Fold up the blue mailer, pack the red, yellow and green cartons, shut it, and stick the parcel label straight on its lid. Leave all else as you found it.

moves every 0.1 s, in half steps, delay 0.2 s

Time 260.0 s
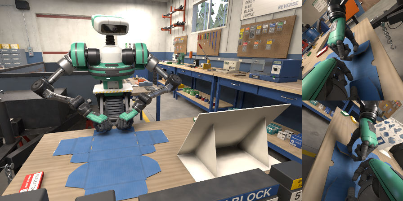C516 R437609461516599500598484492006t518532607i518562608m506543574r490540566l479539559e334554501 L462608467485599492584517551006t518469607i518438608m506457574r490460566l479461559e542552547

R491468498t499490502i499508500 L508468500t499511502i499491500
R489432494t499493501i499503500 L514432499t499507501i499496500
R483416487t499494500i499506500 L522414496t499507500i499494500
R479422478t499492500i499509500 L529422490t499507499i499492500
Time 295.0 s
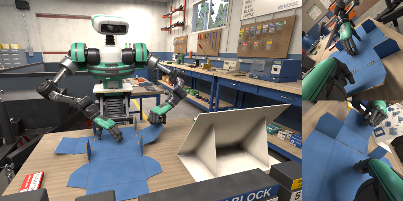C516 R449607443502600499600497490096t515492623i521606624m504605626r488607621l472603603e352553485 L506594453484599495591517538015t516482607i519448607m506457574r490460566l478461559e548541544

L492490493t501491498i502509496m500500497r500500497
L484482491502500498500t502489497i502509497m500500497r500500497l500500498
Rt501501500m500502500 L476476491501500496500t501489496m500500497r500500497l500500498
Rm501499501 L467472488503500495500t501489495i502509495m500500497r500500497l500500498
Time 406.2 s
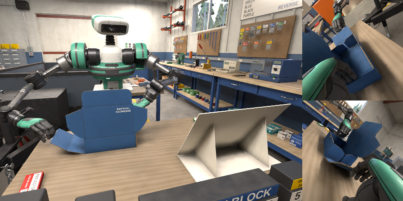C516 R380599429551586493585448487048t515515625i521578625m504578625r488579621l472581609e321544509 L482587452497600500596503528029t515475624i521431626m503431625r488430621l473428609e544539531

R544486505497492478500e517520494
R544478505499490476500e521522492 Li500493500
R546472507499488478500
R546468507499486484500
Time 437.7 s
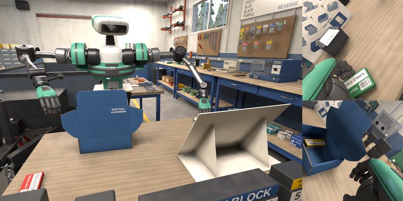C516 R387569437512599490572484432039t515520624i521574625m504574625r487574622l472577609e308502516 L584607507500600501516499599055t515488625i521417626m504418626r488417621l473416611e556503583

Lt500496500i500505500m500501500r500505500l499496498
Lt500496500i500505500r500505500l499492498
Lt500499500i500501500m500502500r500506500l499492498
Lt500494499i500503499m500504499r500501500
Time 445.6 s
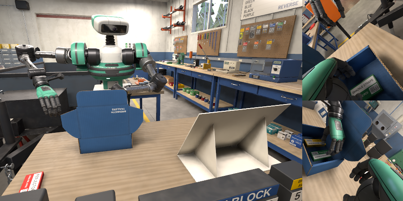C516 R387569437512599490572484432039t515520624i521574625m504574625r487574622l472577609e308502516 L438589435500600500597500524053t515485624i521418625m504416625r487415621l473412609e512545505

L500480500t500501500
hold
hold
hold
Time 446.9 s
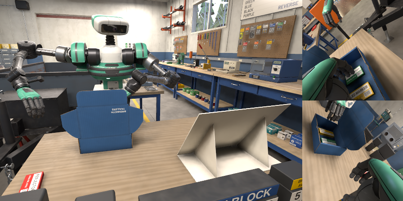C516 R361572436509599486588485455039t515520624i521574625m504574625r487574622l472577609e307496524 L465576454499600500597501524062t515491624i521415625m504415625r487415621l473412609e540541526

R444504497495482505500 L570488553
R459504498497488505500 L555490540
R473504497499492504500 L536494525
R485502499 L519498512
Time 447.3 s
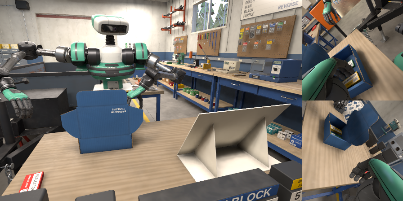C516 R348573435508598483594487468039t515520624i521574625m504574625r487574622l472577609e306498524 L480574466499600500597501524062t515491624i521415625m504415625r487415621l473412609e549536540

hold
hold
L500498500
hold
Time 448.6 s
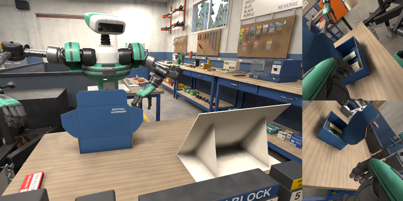C516 R359574409509598484598488486039t515520624i521574625m504574625r487574622l472577609e306498496 L490573464499600501592500540062t515491624i521415625m504415625r487415621l473412609e545535548

B509492521
L502498508
hold
hold
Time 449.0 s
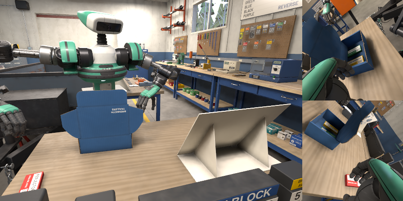C516 R370574395511598486599489495039t515520624i521574625m504574625r487574622l472577609e310498471 L495573463499600501588500548062t515491624i521415625m504415625r487415621l473412609e541535552

hold
hold
hold
hold
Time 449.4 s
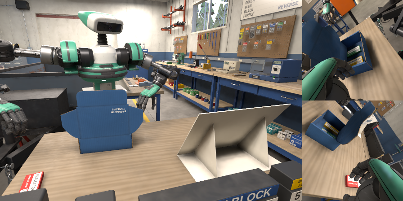C516 R370573396511598485599489495039t515520624i521574625m504574625r487574622l472577609e310498472 L495573464499600500588500548062t515491624i521415625m504415625r487415621l473412609e541535552

hold
R529508474496488503500t500497500i500503500m500503500r500504500l500503500
R558520445493476504500t500491500i500509500m500509500r500509500l500509500
R574528432491472506500t500486500i500514500m500514500r500514500l501511500
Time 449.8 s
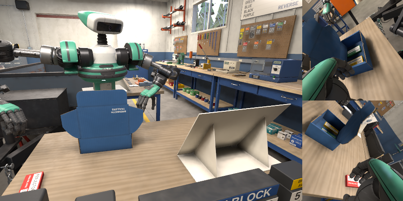C516 R371574394511598485599489499041t515519624i521575625m504575625r487575622l472577609e311500469 L495573464499600500588500548062t515491624i521415625m504415625r487415621l473412609e541535552

R574526432491472506500t500483500i500517500m500517500r500516500l501512499
R574524434491472506500r500512499l501508498
R572522436491472506500l500505498
R567522439491474504500l499504498
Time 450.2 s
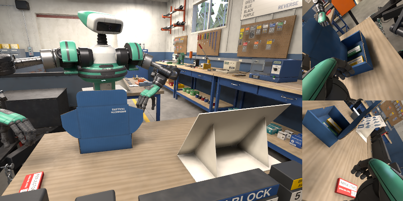C516 R385579381511598482598493517072t515503625i521591625m504591625r487591622l473591609e318514457 L495573463499600501588500548062t515491624i521415625m504415625r487415621l473412609e541535552

R560520445491478504500r500501500l500502499
R545514460493484504500l500502500
R530508475495488503500
R514504487
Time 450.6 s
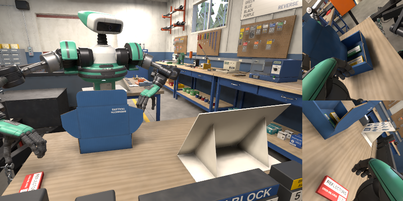C516 R399584369511597478594497535080t515499625i521594625m504594625r487595621l472595607e336527443 L495573463499600500588500548062t515491624i521415625m504415625r487415621l473412609e541535552

hold
R500498500
hold
hold
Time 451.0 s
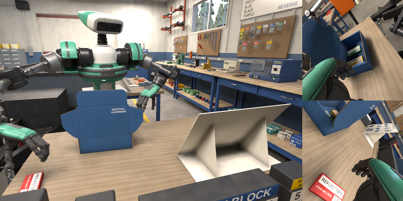C516 R401585366511597477592499539080t515499625i521594625m504594625r487596621l472596607e343528440 L495573463499600500588500548062t515491624i521415625m504415625r487415621l473412609e541535552

hold
R496532499t500501500i500498500r500496500l500498501e506504499
R491564496t500504500i500496500m500498500r500493500l500495502e516516497
R491576496t500501500r500498500l500501500e522524497
R493570497t500504500i500496500m500495500r500497500l500498501
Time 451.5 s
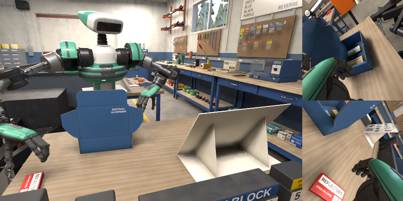C516 R401589366511597477592499538079t515500625i521593625m504594625r487593621l472595607e344529440 L495573464499600500588500548062t515491624i521415625m504415625r487415621l473412609e541535552

R496558499t500502500m500499500l500498501
R498548500t500507500i500495500m500499500
R498536500t500502500i500499500m500498500
R500524500t500504500i500498500
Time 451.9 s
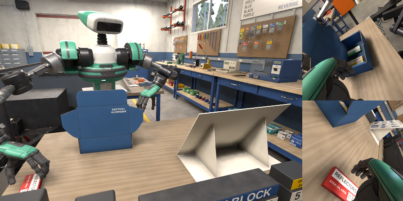C516 R399603366511597477592499538071t515504625i521589625m504591625r487589621l472592608e349534440 L495573463499600500588500548062t515491624i521415625m504415625r487415621l473412609e541535552

Rt500499500i500502500
R500502500m500499500
hold
Rt500504500i500494500m500495500r500495500l500495501
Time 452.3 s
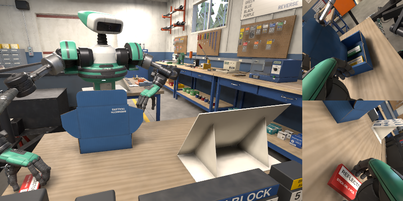C516 R399607366511597477592499538067t515506625i521588625m504589625r487589621l472591609e351536440 L495573463499600500588500548062t515491624i521415625m504415625r487415621l473412609e541535552

Rt500504500
Rt500504500i500494500m500495500r500495500l500496500
Rt500504500i500495500m500495500r500495500l500497500
Rt500504500i500495500m500495500r500495500l500497500
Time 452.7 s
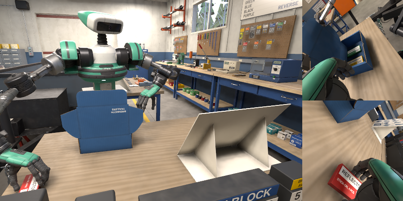C516 R399607366511597477592499538059t515509625i521583625m504584625r487584621l473586610e351536440 L495573463499600500588500548062t515491624i521415625m504415625r487415621l473412609e541535552

Rt500504500i500495500m500495500r500495500l500496500
Rt500499500i501500500m500495500r500495500
Rt500500499m499500500r500495500l500496500
Rt500506500i500498500m500500499l500495500
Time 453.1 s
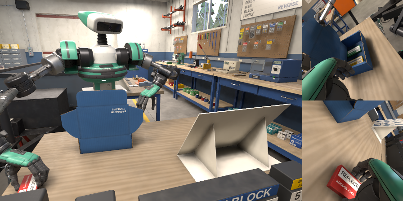C516 R399607366511597477592499538053t515511625i521579625m504579625r487578621l473581610e351536440 L495573463499600500588500548062t515491624i521415625m504415625r487415621l473412609e541535552

Rt501512499i500495500m500499499
Rt501514499i499493499m500497499
Rt500512499m500496500r500498500
Rt500513498i500491499m500494499r500496500l500498500
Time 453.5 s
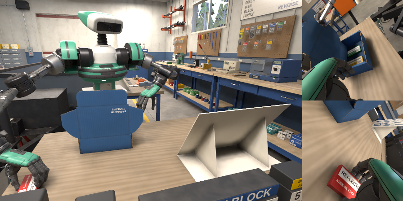C516 R399607366511597477592499538051t515513624i521579625m504579625r487575621l473576610e351536440 L495573463499600500588500548062t515491624i521415625m504415625r487415621l473412609e541535552

hold
R500490500m500495499
R500472500
R500452500
R500436500
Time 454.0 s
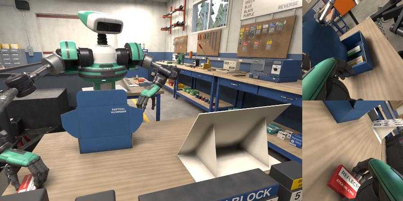C516 R399607366511597477592499538050t515513624i521578625m504578625r487573622l472574610e350536440 L495573463499600500588500548062t515491624i521415625m504415625r487415621l473412609e541535552

R500426500
R500424502
R500434502e480472500
R500452500e487476499
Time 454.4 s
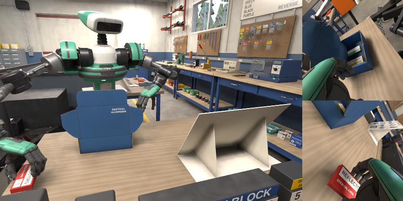C516 R399594365511597477592499538050t516513624i521578625m504578625r487573622l472574610e346531440 L495573463499600500588500548062t515491624i521415625m504415625r487415621l473412609e541535552

R498472500
R500488500
hold
hold
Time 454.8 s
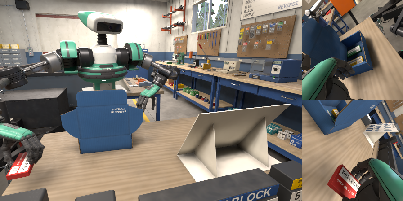C516 R399584366511597477592499538050t516513624i521578625m504578625r487573622l472574610e342527440 L495573463499600500588500548062t515491624i521415625m504415625r487415621l473412609e541535552

hold
Rt499513499 B497501496
B489504483
B477508464
B466512448
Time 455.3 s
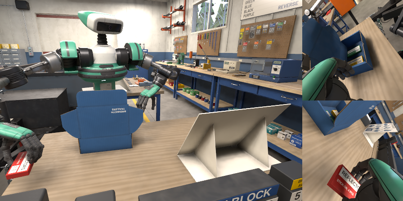C516 R398584366511597477593499538050t515513624i521578625m504578625r487573622l472574610e340527443 L495573463499600501588500547062t515491624i521415625m504415625r487415621l473412609e541535552

B459515439
B458516437
B461515441
B469512451
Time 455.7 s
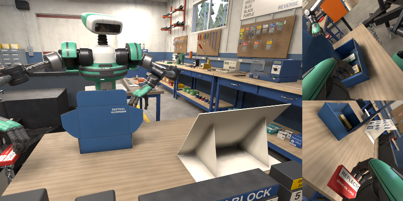C516 R374584384508597476597499525050t515513624i521577625m504578625r487573622l472574610e328527465 L482573467499600501593500535062t515491624i521415625m504415625r487415621l473412609e540535549

B479508467
B491503485
hold
hold
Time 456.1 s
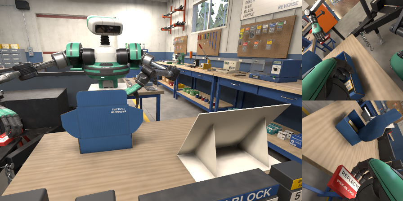C516 R351583408504597474599499510050t515513624i521577625m504578625r487573622l472574610e317527496 L470573475499600500598500521062t515491624i521415625m504415625r487415621l473412609e539535546

hold
hold
hold
hold
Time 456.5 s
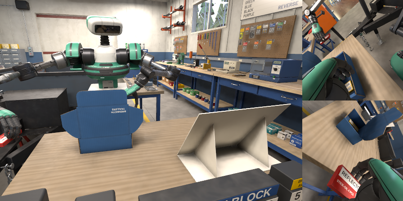C516 R350584407504597475599499510050t515513624i521577625m504578625r487573622l472574610e317527495 L470573473499600501598500521062t515491624i521415625m504415625r487415621l473412609e539535546

hold
hold
hold
hold
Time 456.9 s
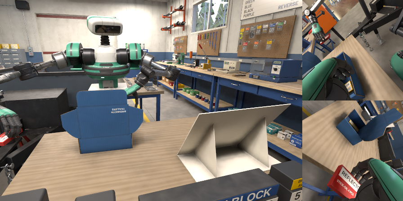C516 R350584407504597475599499510050t515513624i521577625m504578625r487573622l472574610e317527495 L470573474499600501598500521062t515491624i521415625m504415625r487415621l473412609e539535546

R530484516500516500500 L509488512
R560472533500532502500 L519478521
R576464543500538502500t500514498m500497500 L519478521
R576464543500538500500 L514484518
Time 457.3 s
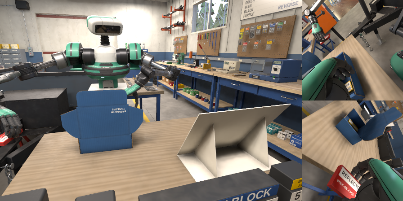C516 R352583408503597475600499506050t515513624i521577625m504578625r487573622l472574610e315526497 L471572475499600501598500521062t515491624i521415625m504415625r487415621l473412609e540535547

R576466539500540498500 L513486514
R576468539500540500500 L513484514
R576466539502538500500 L515484515
R576464539502538498500 L516482517
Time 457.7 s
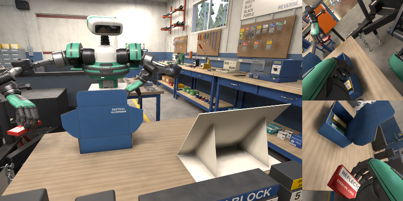C516 R370575418494597475597500474050t515513624i521578625m504578626r487573622l472574610e307521505 L475568479499600500598501521062t515491624i521415625m504415625r487415621l473412609e543531552

R574470540502540500500 L516480517
R574474540500540500500 L516480517
R573488538500540500500e526506468 L516482517
R573500538500540500500e535516462 L516482517
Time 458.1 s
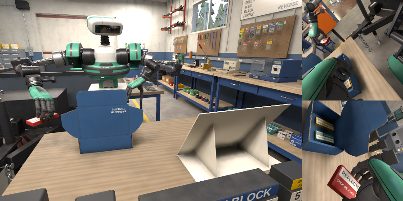C516 R385568426487597479586501449050t515513624i521578625m504578626r487573622l472574610e308521503 L478564482499600500598500521062t515491624i521415625m504415625r487415621l473412609e545527556

R575510536500540500500 L516482517
R575518537500540500500 L516482517
R573522538500538500500 L516482519
R573520538500538500500 L516482517
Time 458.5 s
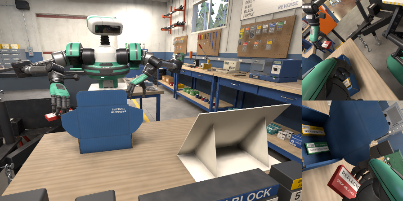C516 R399568434482597483570501429050t515513624i521578625m504578626r487573622l472574610e314524497 L481561485499600500598500521062t515491624i521415625m504415625r487415621l473412609e546524559

R573520538500540500500 L516480517
R575520537500540500500e595536458 L516480517
R574520534500536500500e601528463 L516482517
R575520525500534502500e602526471 L516482517
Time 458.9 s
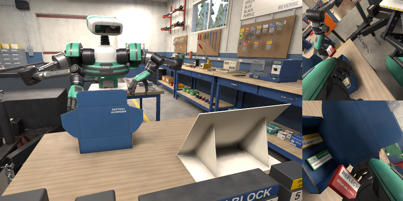C516 R416574443477597490544501410050t515513624i521578625m504578626r487573622l472574610e335535485 L485556489499600501598500521062t515491624i521415625m504415625r487415621l473412609e547518565

R581522508502526500500e606522478 L516482517
R586522490502518500500e603514485 L513484516
R586524470e596506488 L513484514
R582530461e585502495 L511486512
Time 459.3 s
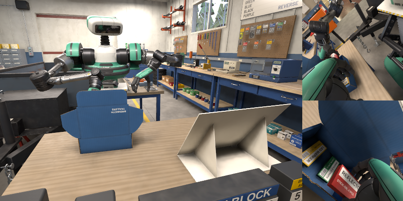C516 R433578447475597496523502403050t515513624i521578625m504578626r487573622l472574610e357539480 L488553493499600501598500521062t515491624i521415625m504415625r487415621l473412609e548513570

R562546465 L511488512
R540558475 L509488512
R518570488 L508490511
R503572495 L506490509
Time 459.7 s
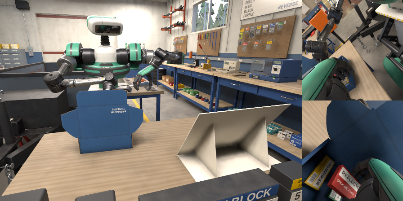C516 R447585440474597497521502402050t515513624i521578625m504578626r487573622l472574610e370540480 L490550495499600501598501521062t515491624i521415625m504415625r487415621l473412609e548510573

R498560498 L505492505
R498544500 L505494505
R500528500 L505496503
R500516500 L503496504
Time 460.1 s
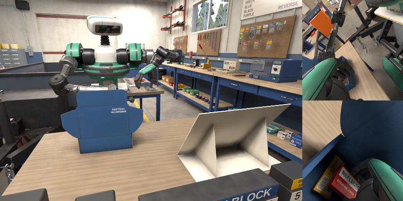C516 R450599439475597497521502402050t515513624i521578625m504578626r487573622l472574610e373545483 L492548497499600501598501521062t515491624i521415625m504415625r487415621l473412609e548507576

hold
R498506500500500500500
hold
hold
